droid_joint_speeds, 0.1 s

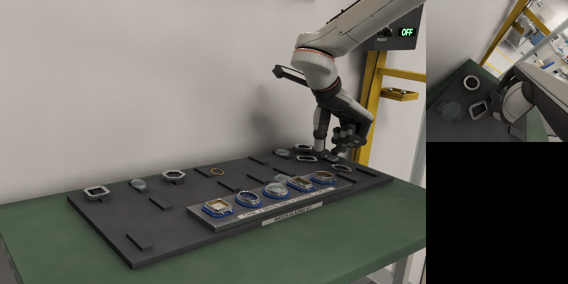R joints -29 41 86 -62 77 99, 664 179 21, 0 0 -100, 35 -94 0, 2, tips 25 49 155, 25 84 157, 9 61 95, -14 58 85, -30 58 76. Torso joints 523. Base. Camera -233 758 370, 91 -28 -30, -28 -96 5

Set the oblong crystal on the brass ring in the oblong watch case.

[-0.02, -0.07, 0.00, 0.00, 0.08, -0.06, 1.00, 0.000, 0.000, 0.000, 0.000, 0.000, 0.000, 0.000, 0.012, -0.023, -0.009, 0.006, -0.023, -0.005, 0.007, -0.018, 0.000, 0.000, 0.000, 0.00]
